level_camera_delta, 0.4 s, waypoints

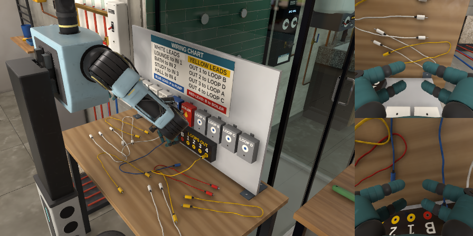R -36 791 1154, 2 100 2, -46 -1 89, 24, tips 19 -20 109, 19 20 109, -19 20 109, -19 -20 109. L -334 681 1431, 3 100 2, -63 0 78, 24, tips 19 20 109, 19 -20 109, -19 -20 109, -19 20 109. Base. Camera 884, 0 49 87, 100 -1 0

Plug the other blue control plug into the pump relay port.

R519551442497523505500t500499500i500500500m500500500r500500500 L500500500500500500501t500501500i500499500m500500500r500501500 B500500500
